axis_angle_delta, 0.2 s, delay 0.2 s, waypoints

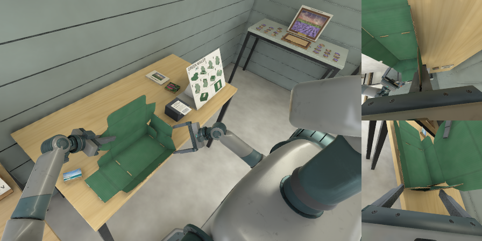R 543 -204 74, 61 52 -60, 77 -21 61, 120. L 670 71 157, 17 -80 -57, 98 20 1, 2. Base. Camera 109 258 910, 45 -51 -73, -63 -76 14

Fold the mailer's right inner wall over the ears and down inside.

right position: 2.2 1.4 1.1; rotation: -0.56 0.61 -0.55 5.4; gripper: 11.6
left position: -0.1 -0.1 -0.8; rotation: 0.15 0.89 0.43 0.6; gripper: 0.0
base: 0.0 0.0 0.0
